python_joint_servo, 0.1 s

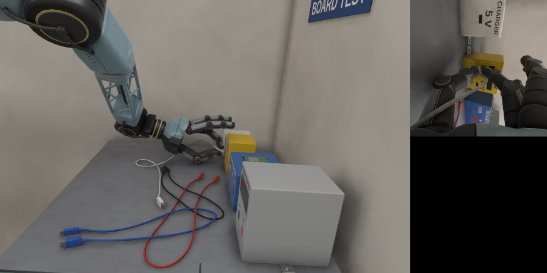R joints 22 96 52 80 13 -78 -51, 980 8 56, 84 -46 -29, 24 -16 96, 0, tips 0 -11 174, 30 94 176, 0 11 178, -30 94 177. Torso joints 681. Camera 413 -744 378, 55 79 -29, 83 -55 7
arm.servo_j([0.387, 1.671, 0.901, 1.400, 0.225, -1.370, -0.898])
arm.gripper.move(0.000)
arm.move_thumb(0.000, -0.011, 0.174)
arm.move_index(0.030, 0.094, 0.176)
arm.move_middle(0.000, 0.011, 0.178)
arm.move_ring(-0.030, 0.094, 0.177)
torso.move(0.681)

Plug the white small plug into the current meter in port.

arm.servo_j([0.387, 1.673, 0.901, 1.396, 0.227, -1.364, -0.899])
arm.move_thumb(0.000, 0.024, 0.151)
arm.move_index(0.030, 0.095, 0.176)
arm.move_middle(0.000, -0.043, 0.136)
